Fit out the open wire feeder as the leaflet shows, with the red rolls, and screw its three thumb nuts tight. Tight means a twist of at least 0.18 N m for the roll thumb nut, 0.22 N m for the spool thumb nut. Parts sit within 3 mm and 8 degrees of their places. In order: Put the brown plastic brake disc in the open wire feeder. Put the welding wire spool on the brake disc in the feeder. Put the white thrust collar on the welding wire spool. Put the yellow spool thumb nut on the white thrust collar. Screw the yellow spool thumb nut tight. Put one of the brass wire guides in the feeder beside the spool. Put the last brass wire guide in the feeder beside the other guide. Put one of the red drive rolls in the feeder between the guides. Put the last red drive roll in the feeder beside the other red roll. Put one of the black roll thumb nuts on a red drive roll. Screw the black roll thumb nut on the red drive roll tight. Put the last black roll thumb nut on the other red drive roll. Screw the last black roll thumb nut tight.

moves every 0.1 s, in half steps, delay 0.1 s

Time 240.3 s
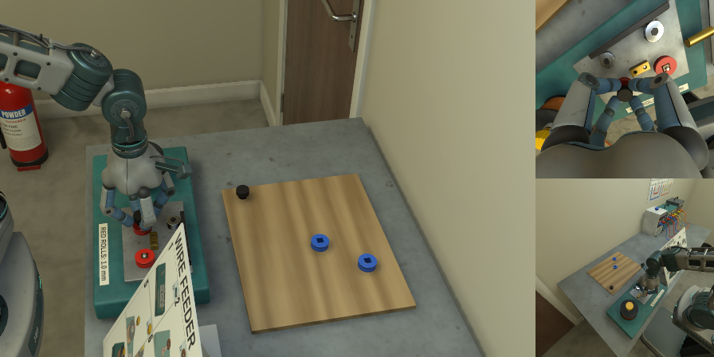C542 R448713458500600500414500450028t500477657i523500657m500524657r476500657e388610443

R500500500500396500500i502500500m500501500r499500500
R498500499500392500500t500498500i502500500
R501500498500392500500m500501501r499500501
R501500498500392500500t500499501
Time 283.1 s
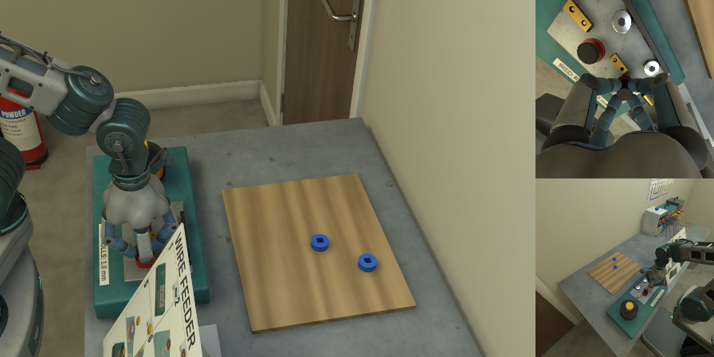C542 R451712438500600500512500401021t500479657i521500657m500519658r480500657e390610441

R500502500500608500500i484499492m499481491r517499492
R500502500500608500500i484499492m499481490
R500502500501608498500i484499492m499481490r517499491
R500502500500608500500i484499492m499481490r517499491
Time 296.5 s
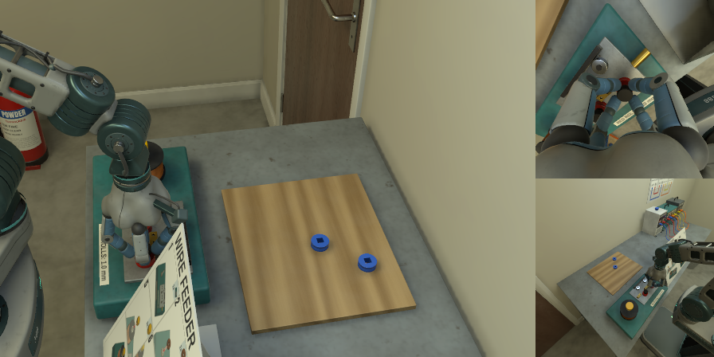C542 R452713438500600499404500471027t500477657i523500657m500524658r477500658e391609441

R498500499502394501500i502500500
R500500500500390500500i501500500m500502500
R500500500500390500500r499500500
R500500500500390500500t500499500i501500500
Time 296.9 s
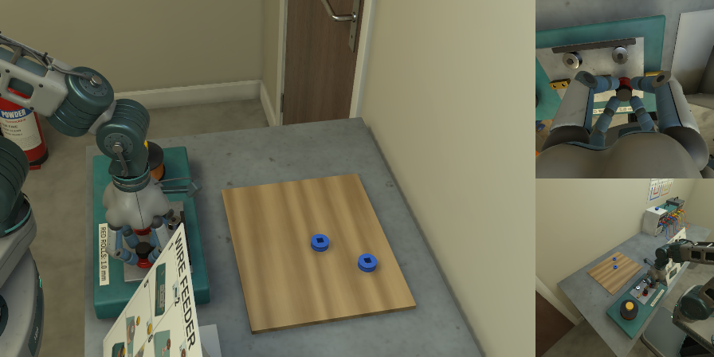C542 R452713438500600500453500412032t500475657i526500657m500526658r475500657e390609440

R500500500500390500500r499500500e500502506
R500500500500392500500m500500499r499500500
R496500501500392500500
R502500499500390500500
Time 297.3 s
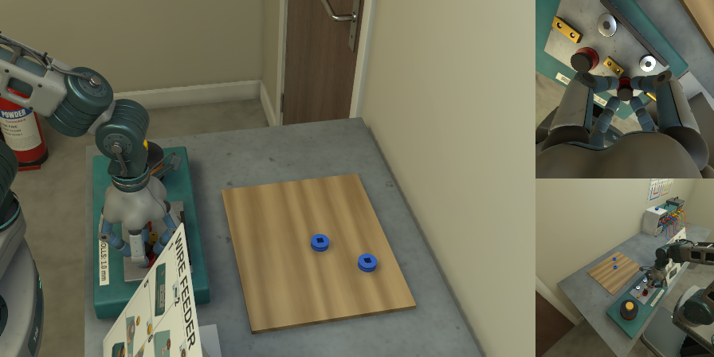C542 R451713438500600500529500404033t500474657i526500657m500526657r474500657e390610441

R502500499500390500500
R498500499500390500500
R500500500498390499500
R502500501498390499500
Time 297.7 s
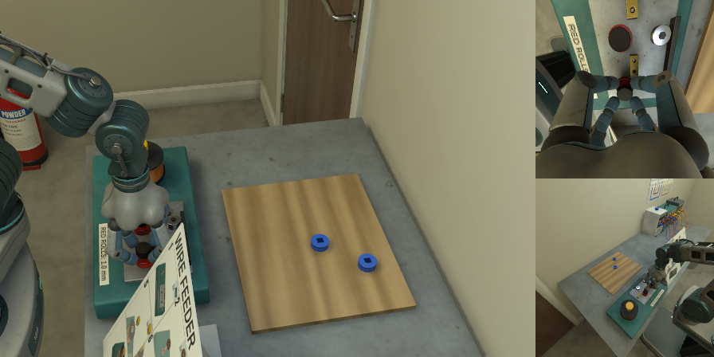C542 R452713438500600500589500455033t500474657i526500657m500526657r474500657e390610441

R500500500500392500500
R498500499499392502500
R501500498499390502500
R500500500500390500500
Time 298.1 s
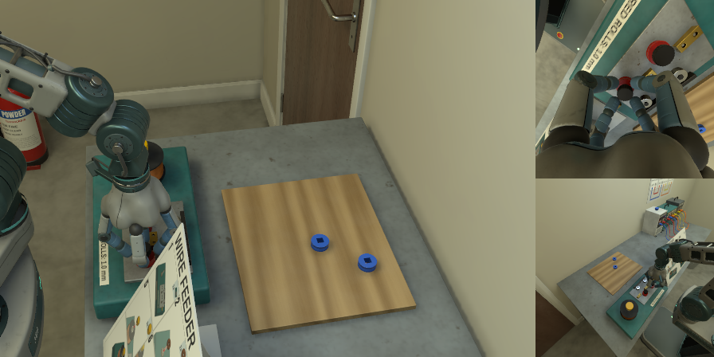C542 R452713438500600500595500532033t500474657i526500657m500526657r474500657e391610440

R500500500500392500500
R500500500500392500500
R500500500500390500500
R500500500500390500500t500505500i495500500m500496500r505500500
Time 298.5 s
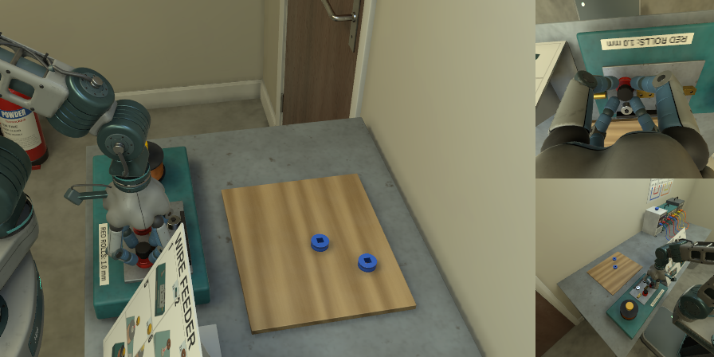C542 R452713438500600501544500590033t500474657i526500657m500526657r474500657e391610440

R500500500498390499500e500500506
R500500500498398499500t500505500m500496500r505500500
R498500499500434500500t500505500i499500500m500496500r505500500
R502500499500482500500t500501500i501500500m500496500r501500500
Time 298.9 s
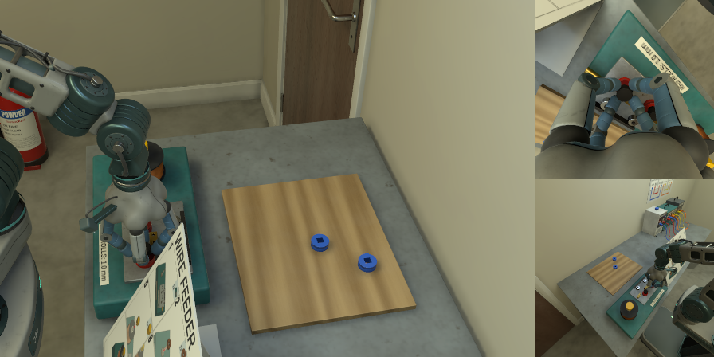C542 R451713438500600500478500598025t500479658i522500657m500522657r478500658e391610441

R502500501500540500500i499500500m500499500r502500500
R500500500500586500500t500504498i491500497m500493497r507500497
R501500498500608500500t500509495i486500493m500487493r513500493
R501500498500610500500t500512494i483500492m500484491r517500491
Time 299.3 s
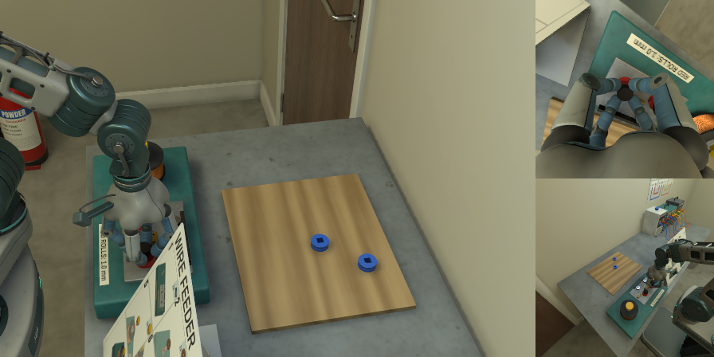C542 R452713438499600500526500596022t500480657i521500657m500521657r480500657e391610441

R500500500500610500500m500484492
R500498500500610500500
R500498500500610500500
R500498500500610500500
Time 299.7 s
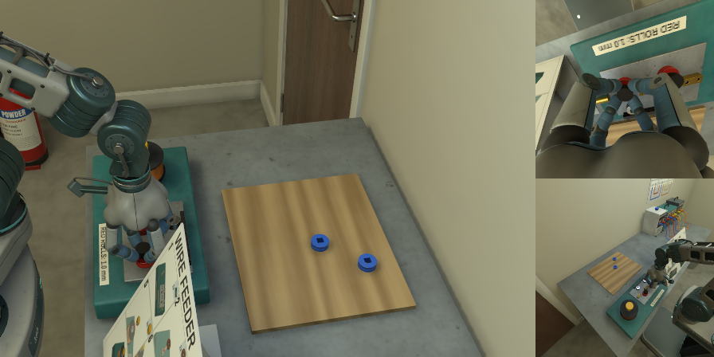C542 R452713438500600500587500549021t500480657i521500657m500520657r480500657e391610441

R500498500500610500500
R500498500500610500500
R500498500501610498500
R500498500501610498500
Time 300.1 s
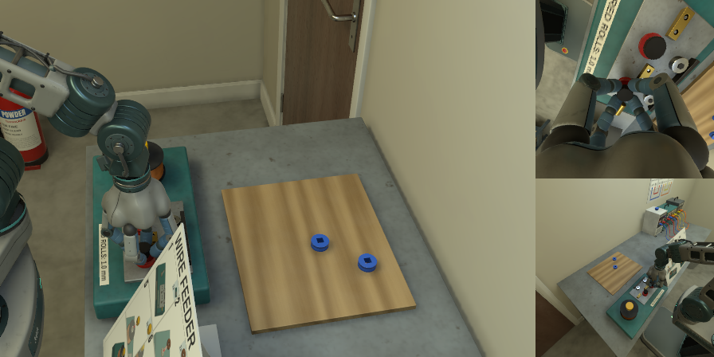C542 R451713438500600500592500462021t500480657i521500657m500520657r480500657e391610441

R502498501500610500500
R502498499500610500500
R502498499500610500500
R502498499501610498500
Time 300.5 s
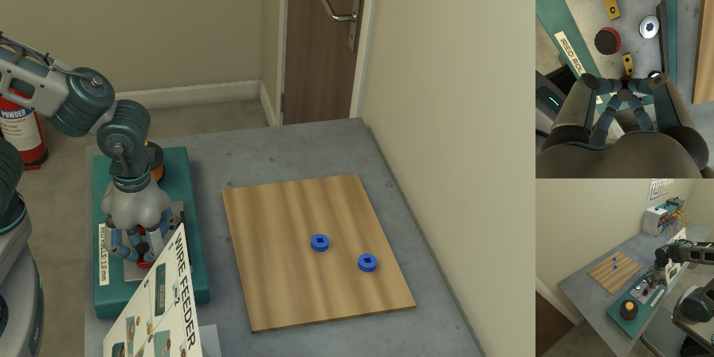C542 R451713438500600500546500411021t500480657i521500657m500520657r480500657e391610441

R502498499501610498500
R502498499501610498500
R502498499500610500500
R502498499500610500500
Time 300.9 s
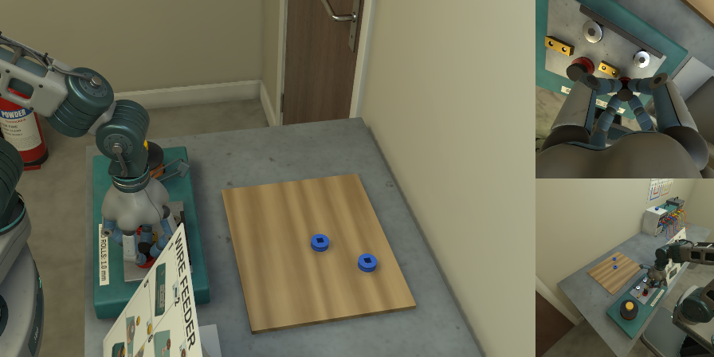C542 R451713438500600500469500405021t500480657i520500657m500520657r480500657e391610441

R501498498500610500500
R501498498500612500500
R501500498500612500500
R501500498500602500500
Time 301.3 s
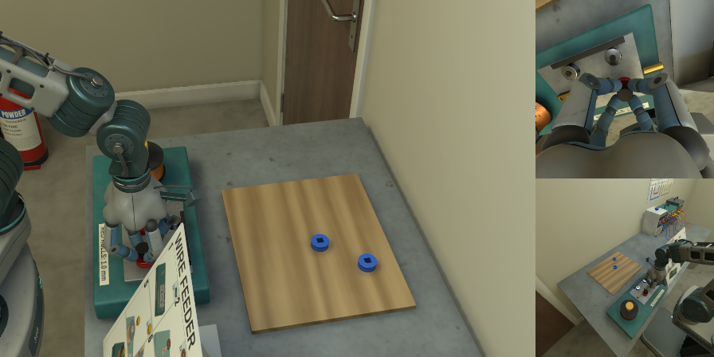C542 R452713438500600500406500465021t500480657i520500657m500520657r480500657e391610441

R501498498498566499500
hold
R501498498500504500500
hold
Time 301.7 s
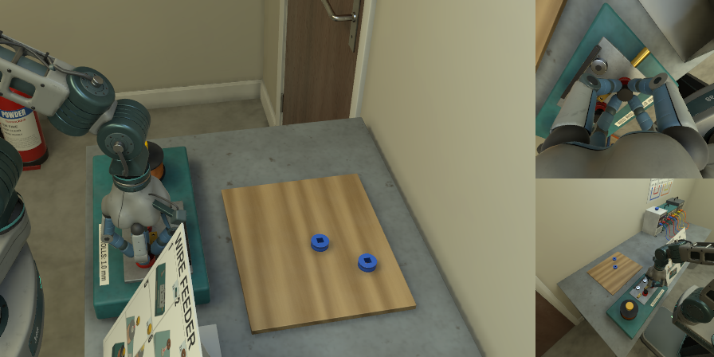C542 R452713438500600500401500485021t500480657i521500657m500520657r480500657e391610441

hold
R501498498500502500500t500505498i492500497m500492497r508500497
Rt500501500i501500500m500501500r501500500
R501498498500498500500t500498500i502500500m500502500r498500500
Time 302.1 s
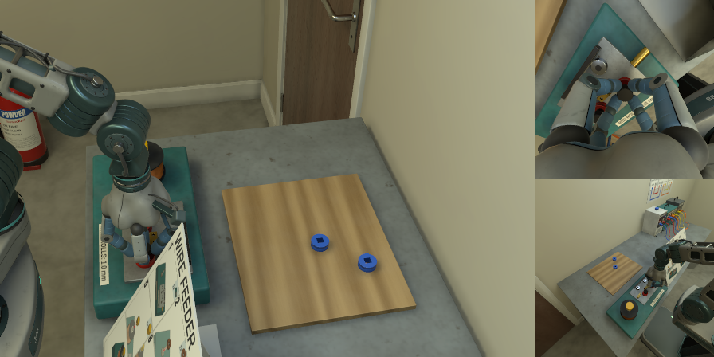C542 R452713438500600500401500486023t500479657i522500657m500522657r479500658e391610441

R501500498500486500500t500496500i504500500m500504500r496500500
R501500498500450500500r497500499
R501500498500414500500
R500500500500394500500
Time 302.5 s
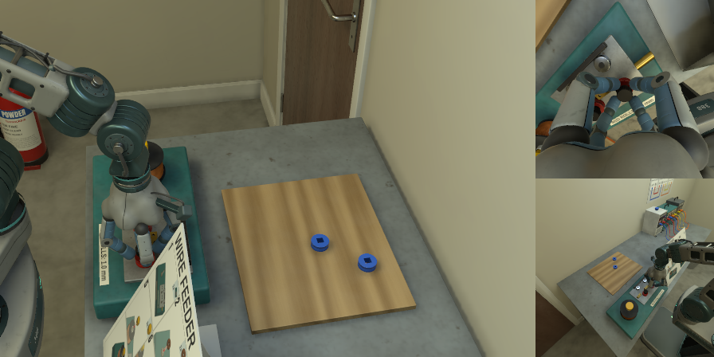C542 R452713438500600500411500454030t500476657i525500657m500525657r476500657e391610441

R500500500500390500500
R498500499500390500500t500499500r499500500
R498500499500390500500
R500500500500390500500t500499500i501500500m500501500r498500500
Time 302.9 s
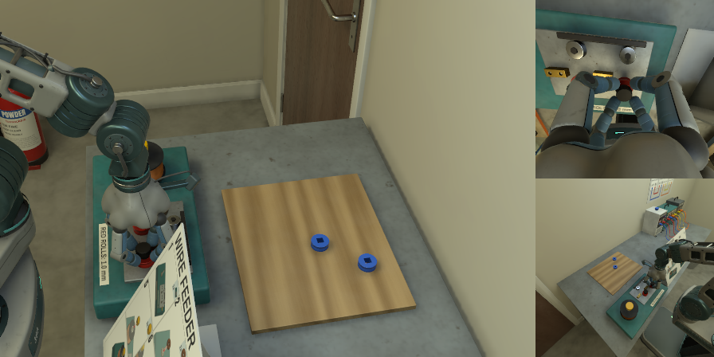C542 R452713438500600500471500404031t500475657i525500657m500525657r475500657e390610440

R500500500500390500500t500499500
R500500500500392500500e502500507
R500500500500392500500t500499500i501500500
R496500499500390500500
